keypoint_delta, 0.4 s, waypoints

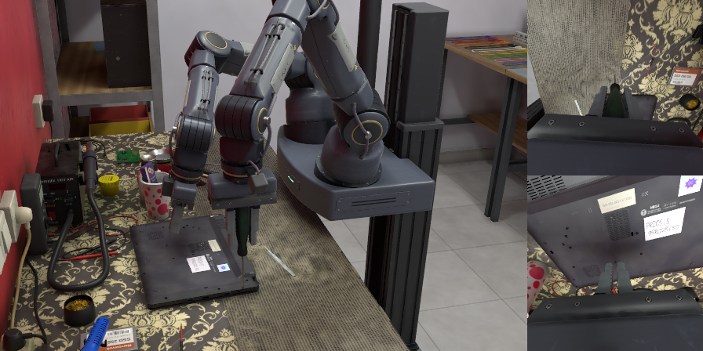R -193 676 1232, -24 97 -3, 15 0 -99, 8. L -33 552 964, 0 100 0, -97 0 -24, 26. Base. Camera 747, 0 41 91, 100 -1 0

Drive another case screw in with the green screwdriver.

R476497497557507513559507504 L500500500526500507475500494 B500500500
